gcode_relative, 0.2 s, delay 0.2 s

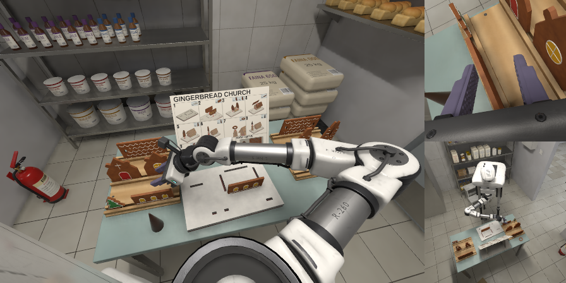R 477 300 136, -21 73 -65, 96 26 -2, 43. Base. Head 19 47. Camera 245 26 637, 64 22 -73, 32 -95 0

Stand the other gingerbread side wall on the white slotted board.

G91 G1 X-5.6 Y-4.2 Z-11.7 A0.5 B0.3 C4.8 S42.7
